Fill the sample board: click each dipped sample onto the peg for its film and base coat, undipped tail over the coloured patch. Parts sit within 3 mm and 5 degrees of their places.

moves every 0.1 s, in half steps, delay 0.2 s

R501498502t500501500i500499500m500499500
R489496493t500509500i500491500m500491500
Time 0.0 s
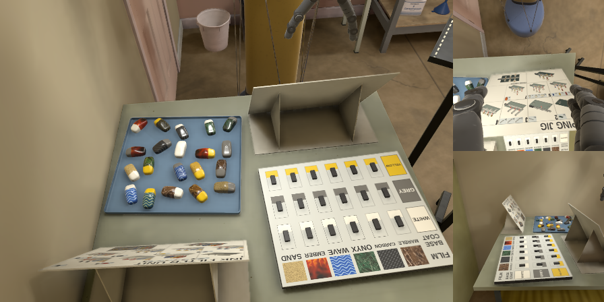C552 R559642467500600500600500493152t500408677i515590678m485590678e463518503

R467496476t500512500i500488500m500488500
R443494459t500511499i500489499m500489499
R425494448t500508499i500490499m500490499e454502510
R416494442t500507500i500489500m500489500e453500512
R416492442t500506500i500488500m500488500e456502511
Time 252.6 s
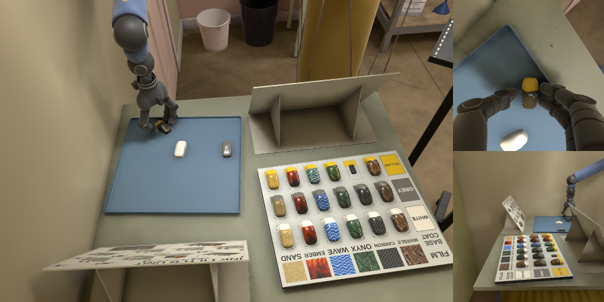C552 R429713448500600500566500575041t500467676i515531678m485531678e425577545

hold
hold
hold
R504498501
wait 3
Rt500505500i500494500m500495500
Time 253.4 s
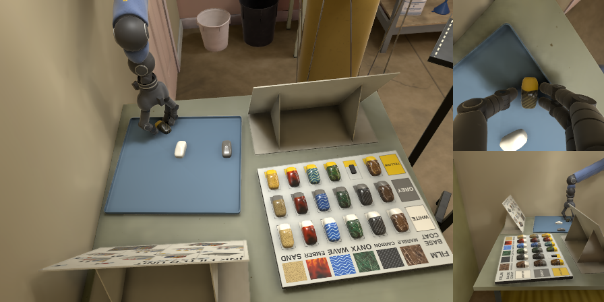C552 R429713448500600500566500575041t500467676i515531678m485531678e425577545

hold
Rt500505500i500494500m500495500
Rt500505500i500494500m500495500
Rt500505500i500494500m500495500
Rt500501500i500494500m500495500
Rt500505498i500496498m500496498
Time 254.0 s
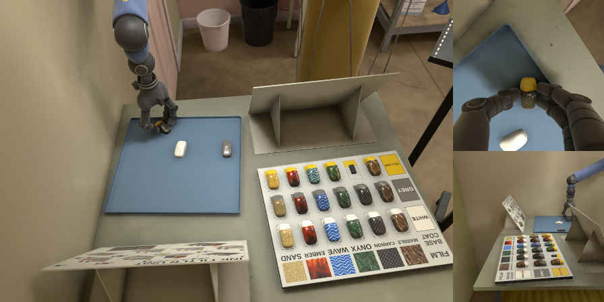C552 R429713448500600500566500575028t500474677i515524679m485525678e425577545

Rt500515494i500488495m500489496
Rt500525489i500482492m500483493
Rt500527488i500480492m500481493
R501490502t500526489i500480492
R501484502i500479492
R504472501
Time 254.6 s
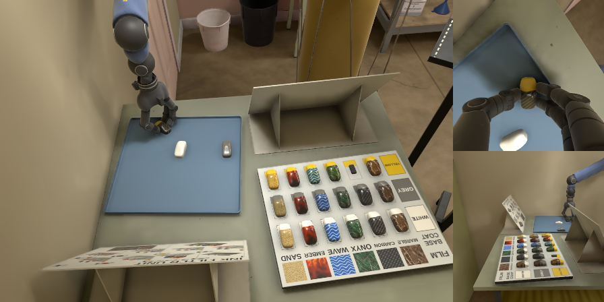C552 R429713448500600500566500575024t500476675i515522678m485523678e425577545

R504460501m500480493
R511454497502502501500
R528454483502506501500
R551460466500510500500
R568472454502512501500
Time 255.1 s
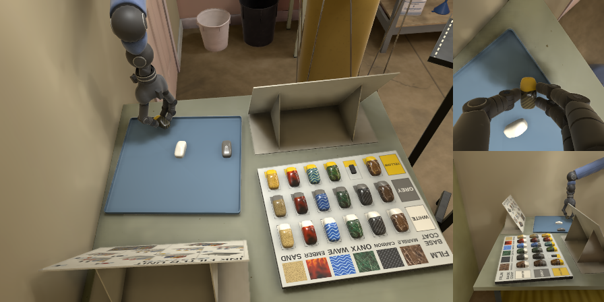C552 R430705447500600500567500574023t500476675i515522678m485523678e425576547

R581482447502512501500
R590490444501512498500
R593496447501512498500e519492422
R593496447501514498500
R593494447500514500500
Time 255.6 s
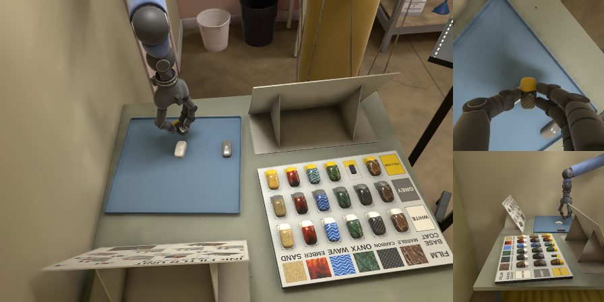C552 R450700433501600500575499566023t500476675i515522678m485523678e428575534

R595498449500512500500
R597498450501512498500
R598498454501512498500e534502422
R599496457501512498500e537500425
R599494457500512500500e539504426
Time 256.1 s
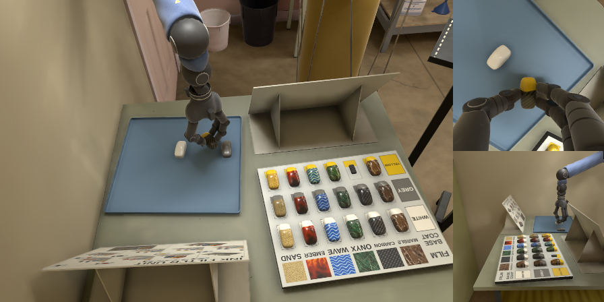C552 R475700419501600501583498556023t500476675i515522678m485523678e435575513

R600498459500512500500e540506428
R600498461499512498500e540510428
R599492463499514498500
R605496466501514498500
R605502473500512500500
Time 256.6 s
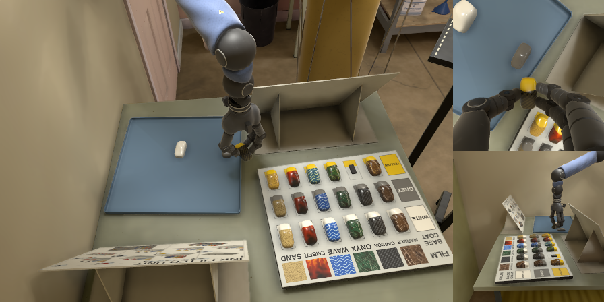C552 R502699406502600501589498546023t500476675i515522678m485523678e446575493

R605494471498512499500
R606496477501512498500
R605496479501512498500e556506439
R608498484501512498500e558504439
R609496486499512498500
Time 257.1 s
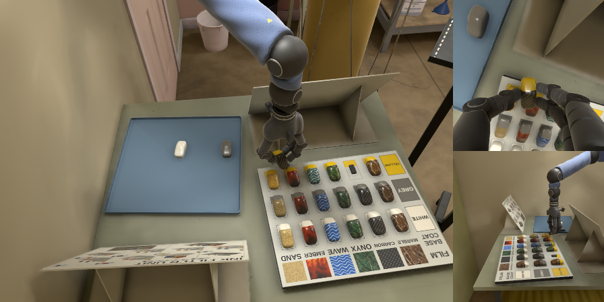C552 R533700398503600502594497534023t500476675i515522678m485523678e462578472

R606496490498512499500
R608492492500514500500
R611500497501514498500
R608500499501512498500e565514453
R599502502501512498500e561510459
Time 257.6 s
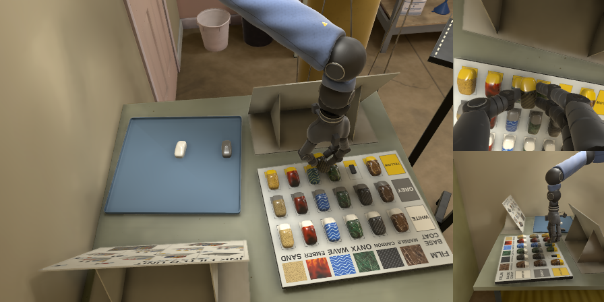C552 R563700394504600501597496522023t500476675i515522678m485523678e479581457

R584504504499512498500
R558508508498510499500
R532506505500508500500
R514504502501506498500
R506502502
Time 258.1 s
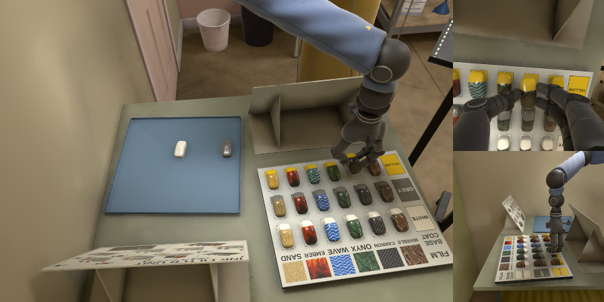C552 R581702395504600501599496512023t500476675i515522678m485523678e491584449

R503500503
hold
hold
Rt500524490m500480492
hold
R499504502
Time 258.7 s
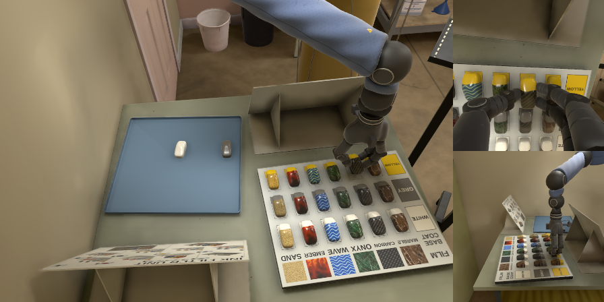C552 R582703395505600501599495511023t500476675i515522678m485523678e491585449

R499516502499502502500
R501522504499504502500
R503520503
R503518503
R501516502
